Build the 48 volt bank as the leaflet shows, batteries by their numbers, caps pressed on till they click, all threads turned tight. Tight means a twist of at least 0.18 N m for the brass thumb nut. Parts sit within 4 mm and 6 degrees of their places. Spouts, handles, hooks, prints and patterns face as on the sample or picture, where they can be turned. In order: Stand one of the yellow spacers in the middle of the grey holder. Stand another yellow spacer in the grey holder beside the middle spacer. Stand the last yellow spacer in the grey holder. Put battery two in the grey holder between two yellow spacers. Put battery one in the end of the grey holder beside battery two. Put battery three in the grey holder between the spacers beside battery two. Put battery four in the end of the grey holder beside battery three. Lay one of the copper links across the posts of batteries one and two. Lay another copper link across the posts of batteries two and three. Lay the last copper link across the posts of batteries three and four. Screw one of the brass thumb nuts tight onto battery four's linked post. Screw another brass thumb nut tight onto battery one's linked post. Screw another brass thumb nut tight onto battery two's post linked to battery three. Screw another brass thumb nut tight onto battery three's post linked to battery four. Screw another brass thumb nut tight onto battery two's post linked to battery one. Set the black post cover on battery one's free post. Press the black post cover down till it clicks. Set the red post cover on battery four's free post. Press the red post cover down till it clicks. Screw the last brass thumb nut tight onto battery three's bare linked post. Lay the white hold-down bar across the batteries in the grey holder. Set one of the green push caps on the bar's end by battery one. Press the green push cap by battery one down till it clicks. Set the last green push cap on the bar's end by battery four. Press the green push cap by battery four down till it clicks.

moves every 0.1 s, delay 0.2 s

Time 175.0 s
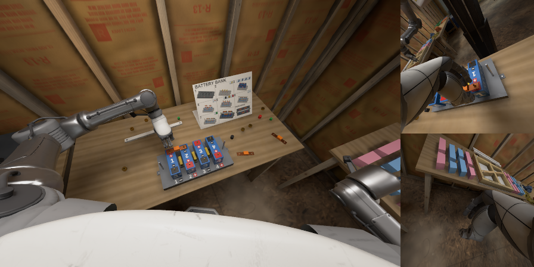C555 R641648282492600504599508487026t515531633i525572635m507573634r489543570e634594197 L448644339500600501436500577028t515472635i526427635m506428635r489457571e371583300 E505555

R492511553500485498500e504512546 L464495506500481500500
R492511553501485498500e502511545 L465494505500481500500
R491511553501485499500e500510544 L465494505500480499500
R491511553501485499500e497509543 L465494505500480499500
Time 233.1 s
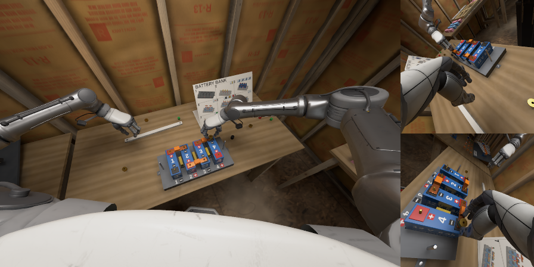C555 R512652352501600501401501484029t515528634i525573635m507573635r489544571e604563315 L407638346500600500400500506028t515472635i526427635m506428635r489457571e350565273 E505555

R499498498499443500500
R498499498499442499500e440505519
R499499498499442499500
R500498498500442499500e441495514
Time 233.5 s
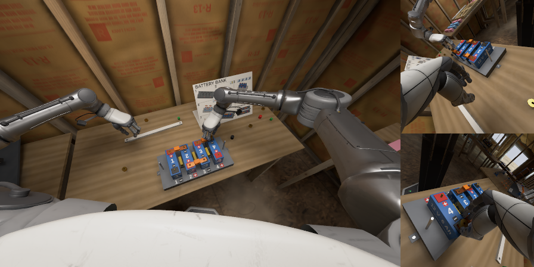C555 R512652352499600501447500415029t515528634i525573635m507573635r489544571e583569322 L407638346500600500400500506028t515472635i526427635m506428635r489457571e350565273 E505555

R501498498500442499500e445490511
R501498498500441498500
R501499498500442498500e462495504
R501499499500442499500
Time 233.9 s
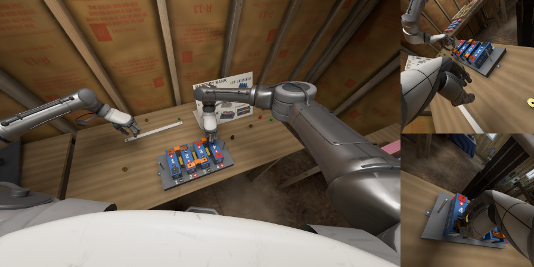C555 R512652352499600500526500404029t515528634i525573635m507573635r489544571e564566326 L407639346500600500400500506028t515472635i526427635m506428635r489457571e350565273 E505555

R501503499501452499500e479495503
R500509498501467499500t500501500
R500509499501483499500t501504500i500497500m500496500
R501506499500493499500t501505500i500496500m500495500
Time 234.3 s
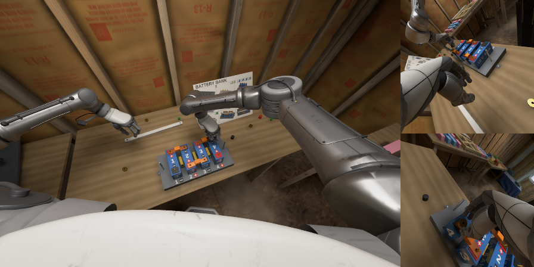C555 R512653352500600500581500441028t515529634i525573635m507573635r489544571e557564327 L408638346500600500400500506028t515472635i526427635m506428635r489457571e350565273 E505555

Rt501505500i500496500m500495500
R501500498500500500500t500499500i500496500m500495500
Rt500504499i500499500m500499500
R501499498500501500500t503526491i499489496m499489495r500500498
